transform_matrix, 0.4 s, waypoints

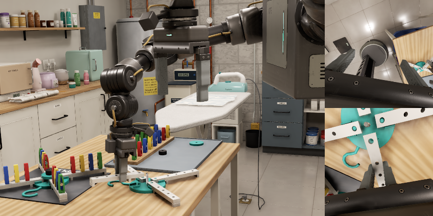R 560 -97 51, 7 4 -100, -50 87 0, 21. L 384 311 355, 0 0 -100, 60 -80 0, 110. Base. Camera 400 1124 469, 2 -98 -17, -100 -2 -3
right matrix: -0.865 -0.497 0.065 0.560 -0.496 0.868 0.036 -0.097 -0.074 -0.002 -0.997 0.051; gripper: 0.021
left matrix: 0.801 0.598 -0.002 0.384 0.598 -0.801 -0.002 0.311 -0.002 0.001 -1.000 0.355; gripper: 0.110
base: 0.000 0.000 0.000

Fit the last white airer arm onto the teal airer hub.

right matrix: -0.869 -0.490 0.066 0.561 -0.489 0.872 0.035 -0.099 -0.074 -0.002 -0.997 0.046; gripper: 0.000
left matrix: 0.801 0.599 -0.002 0.383 0.599 -0.801 -0.002 0.312 -0.003 0.001 -1.000 0.355
